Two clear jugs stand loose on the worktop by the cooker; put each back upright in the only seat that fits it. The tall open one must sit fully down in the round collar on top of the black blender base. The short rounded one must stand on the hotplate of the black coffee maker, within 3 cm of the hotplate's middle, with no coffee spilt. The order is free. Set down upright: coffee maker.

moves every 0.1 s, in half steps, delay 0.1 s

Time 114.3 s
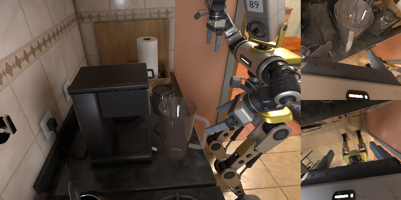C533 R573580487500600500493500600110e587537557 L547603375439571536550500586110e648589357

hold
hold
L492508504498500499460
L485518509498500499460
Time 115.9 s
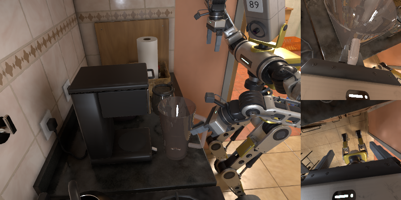C533 R573580487500600500493500600110e587537557 L533619382438571534548500588015e638595355

L500500500
L500498500
L502490501
L505478504
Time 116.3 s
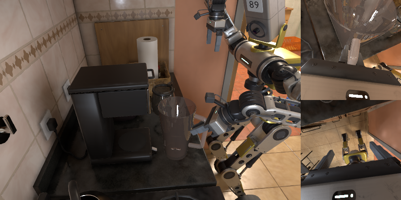C533 R573580487500600500493500600110e587537557 L533619382438571534548500588016e638594355

L508458506
L512440507
L515426510
L516420512
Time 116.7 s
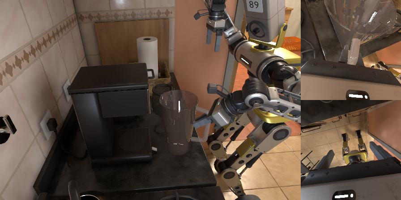C533 R573580487500600500493500600110e587537557 L536610383439572533548500588016e637595355

L514418511
L514420511
L513430510
L511442509
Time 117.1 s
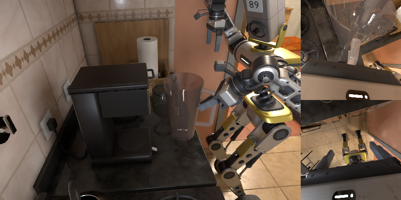C533 R573580487500600500493500600110e587537557 L539594385439572533548500588016e631597355

L508458506
L505470504
L503484502
hold
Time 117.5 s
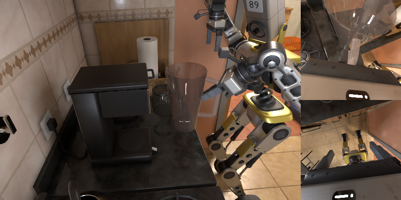C533 R573580487500600500493500600110e587537557 L541587386439572533548500588016e625598356

hold
hold
L500492513502500504500
L500484526503498505500
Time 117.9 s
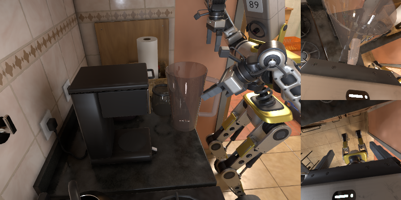C533 R573580487500600500493500600110e587537557 L541587387439572533548500588016e624598356

L497476546502494504500
L494472562500490503500e450498509
Re501498498 L486468581500490503500e431492516
L480464589502490504500e418486526
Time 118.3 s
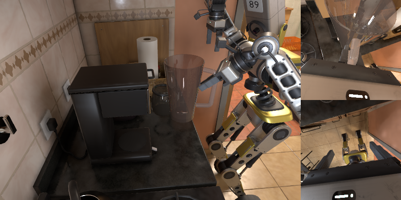C533 R573580487500600500493500600110e587537557 L540582397436571530543501590016e618598357

L472464593502490504500e407482536
L466468591503490502500e407472546
L459474590503492502500e412472553
L452476587502494504500e422468556
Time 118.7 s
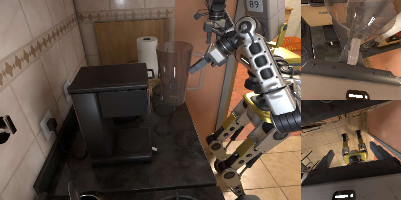C533 R573580487500600500493500600110e587537557 L533576416434571525535500594016e598594364

L440482582502496504500
L432488576
L425496568
L419500561
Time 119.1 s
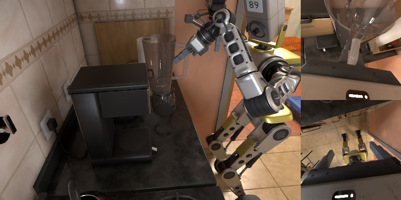C533 R573580487500600500493500600110e587537557 L520573434433570523533500594016e583588377

L414504554
L412506550
L410508549500498503500
L409508547500496503500
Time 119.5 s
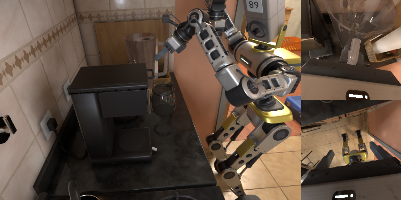C533 R573580487500600500493500600110e587537557 L501575445433570523533500595016e572586390

L408508545500492503500
L410506539502488504500
L420506531502488504500
L433506523500488503500
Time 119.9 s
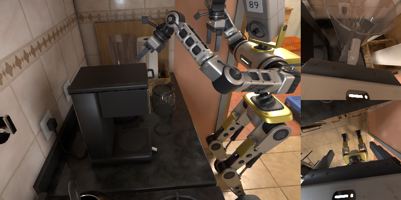C533 R573580487500600500493500600110e587537557 L482577455431570518526500597016e565583406

L450502514500490503500
L467500509502492504500
L483498502
hold
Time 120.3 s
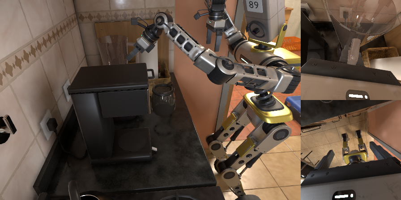C533 R573580487500600500493500600110e587537557 L473579458430570514519500598016e563579418

hold
hold
hold
L498502499
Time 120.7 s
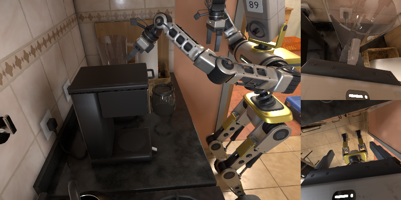C533 R573580487500600500493500600110e587537557 L473579458430570514519500598016e563579419

L497506500
L498510499
L500510500
L500512500499500502500
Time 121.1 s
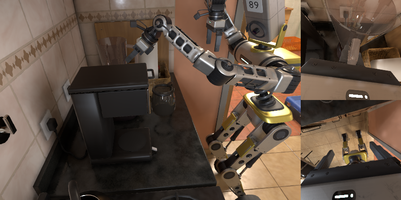C533 R573580487500600500493500600110e587537557 L472581458430570514519500598016e563580418

L502512501e499504492
L502508501e499502492
Le499502494
hold
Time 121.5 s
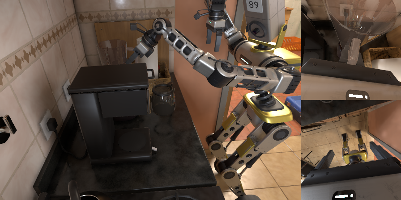C533 R573580487500600500493500600110e587537557 L472584458430570513519500598016e563582417

hold
hold
hold
L502494501
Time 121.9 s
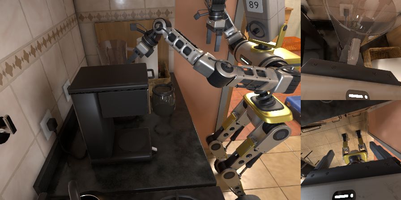C533 R573580487500600500493500600110e587537557 L472584458430571513519500598016e563582417

L502492501
hold
hold
hold
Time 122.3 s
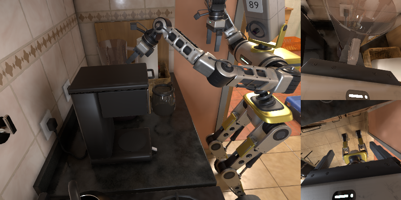C533 R573580487500600500493500600110e587537557 L472583458430570513519500598016e563582417

L500504500
L501510498
L501514498
L500512500500500500540
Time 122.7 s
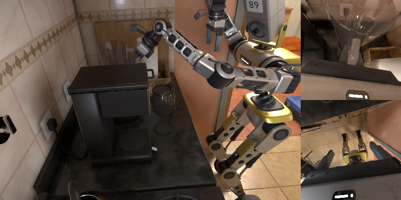C533 R573580487500600500493500600110e587537557 L472585458430570513519501598016e563583416

L500508500500500500540
L500506500500500500530
hold
hold
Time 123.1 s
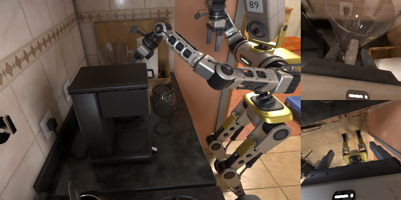C533 R573580487500600500493500600110e587537557 L472586458430570514520501598066e562584416

hold
L501500498
L508492496
L518480497
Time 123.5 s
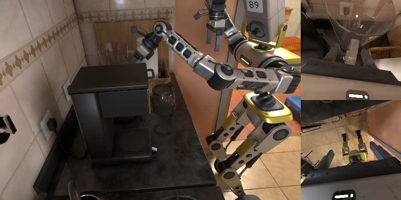C533 R573580487500600500493500600110e587537557 L472586458430570513520501598066e562584415

L535464495
L545454492
L549450490
L546452490
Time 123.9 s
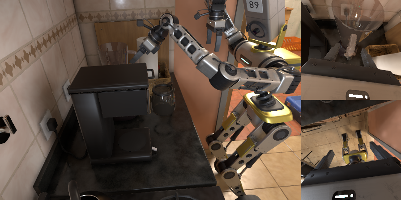C533 R573580487500600500493500600110e587537557 L480578456430570514520500598066e564582412

L536464493
L524476496
L510490497
L503496500
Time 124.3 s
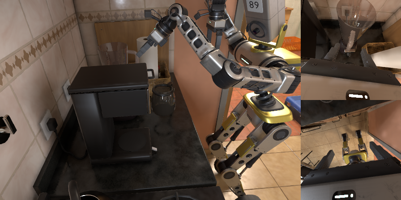C533 R573580487500600500493500600110e587537557 L487572455430570514520501598066e565579409

L500500500
hold
hold
hold
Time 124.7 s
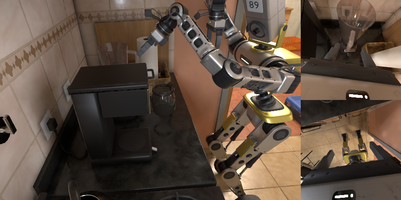C533 R573580487500600500493500600110e587537557 L487571455430570514520500598066e565578409

L500502500
L500504500
L498502499
hold
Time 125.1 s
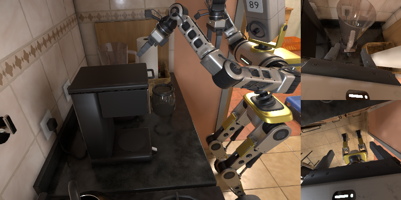C533 R573580487500600500493500600110e587537557 L487572455430570514520501598066e565579409

hold
hold
L510510503501492498500e502498494
L521522506501484496500
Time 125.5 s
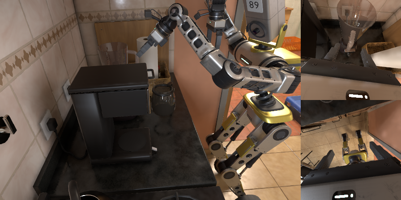C533 R573580487500600500493500600110e587537557 L487572455430570513519500598066e565579409

L535536510501474493500
L546550516500464490500
L558564526500454487500
L565572537502446484500e489506533
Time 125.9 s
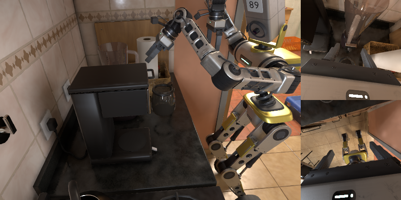C533 R573580487500600500493500600110e587537557 L495581457433574498497499600066e565580408

L567576548507442485500e492488542
L565578554508442486500e495478547
L560578556508440486500e498476557
L555576556508440486500e499480566
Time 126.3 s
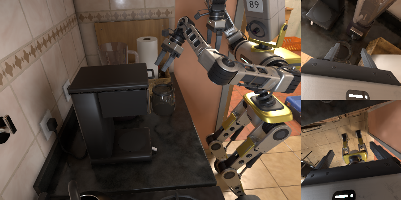C533 R573580487500600500493500600110e587537557 L509597468446581476457498590066e563579417

L552574554510442487500e501480570
L549570551509444489500e505482568
L539558544507450491500e505486561
L531548538507458491500e507490549
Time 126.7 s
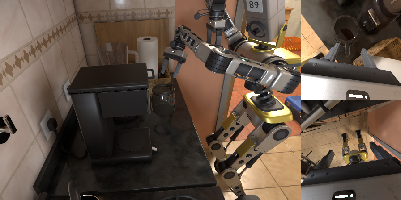C533 R573580487500600500493500600110e587537557 L520612479467586462424499565066e563575431

L521534525505470494500e505496535
L513522516504482495500e504500521
L507510508502492497500
hold
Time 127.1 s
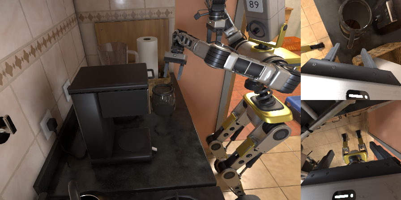C533 R573580487500600500493500600110e587537557 L524619484478589460412500548066e564574439

hold
hold
L497508495
L495520491e500496490
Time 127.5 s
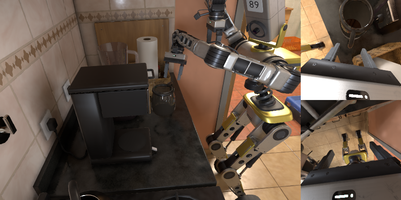C533 R573580487500600500493500600110e587537557 L524619484479589460412500548066e564574440

L492534484e500496484
L489544478e496506479
L487554474
L486556473
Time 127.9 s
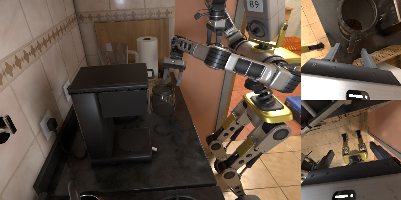C533 R573580487500600500493500600110e587537557 L522627480478589460412500548066e564574437

L489550478
L489540481
L493530487
L495522491500500500460
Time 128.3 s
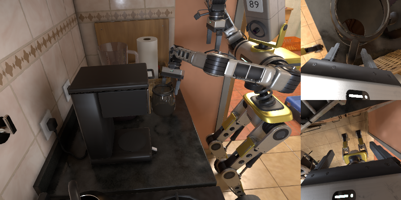C533 R573580487500600500493500600110e587537557 L519637476479589460412500548066e562579433

L498512496500500500460
L498504499502500501460
L500500500500500500472
hold
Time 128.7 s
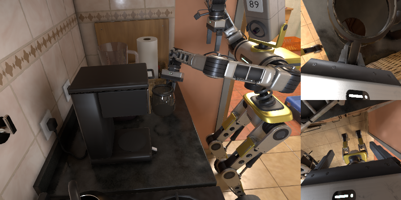C533 R573580487500600500493500600110e587537557 L519639475478589461412500548015e562581432

hold
L500498500
L500486500
L500472500
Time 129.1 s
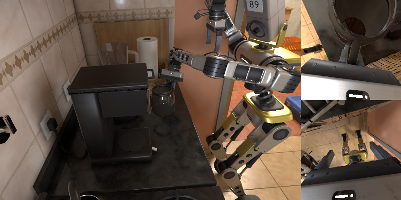C533 R573580487500600500493500600110e587537557 L519639475479589461412500548016e562581432

L500454500499500502500
L500442500e510468500
L500450500e510468503
L500464500
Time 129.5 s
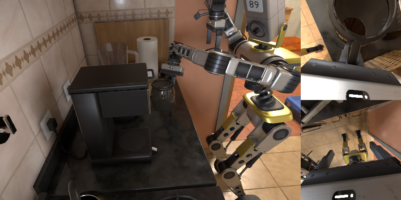C533 R573580487500600500493500600110e587537557 L519630475479590461412500548016e563577432

L500482500
hold
hold
L503498490498504503500
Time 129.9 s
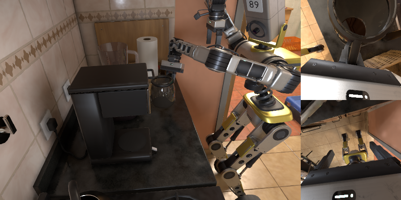C533 R573580487500600500493500600110e587537557 L519627475479589461412500548016e564574432

L506498479498510503500
L510498462499516502500
L512498446498522499500
L513498429498528499500
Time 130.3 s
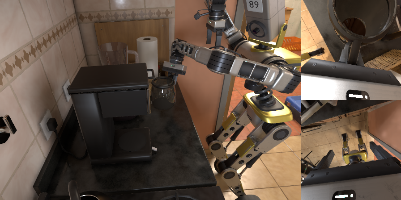C533 R573580487500600500493500600110e587537557 L520627469474589462417500556016e564574426

L514498419498532499500
L514498414499534502500e533494394
L514498412499534502500e542498393
L514498412497534500500e549504396
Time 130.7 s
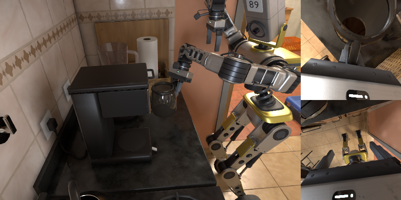C533 R573580487500600500493500600110e587537557 L523627452466589470433500575016e569573405

L513500410497532500500e556510401
L510500411498532499500e563516405
L510498411498532499500e569522410
L510498411499532502500e576524417
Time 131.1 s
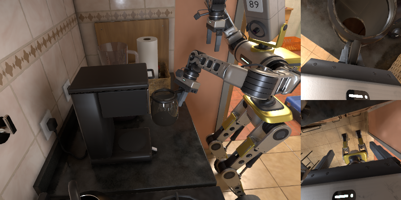C533 R573580487500600500493500600110e587537557 L526627433460589479454500589016e580575383

L507498411499532502500e580526425
L506498413499532502500e578530437
L505498417499530502500e575532447
L503498428499526502500e564526461
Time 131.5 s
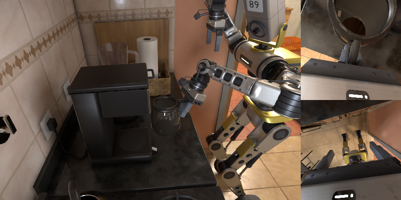C533 R573580487500600500493500600110e587537557 L527627414456589489476500597016e597581367

L500498442499522502500e552516473
L500496459499516502500
L501498473499510502500
L501498486
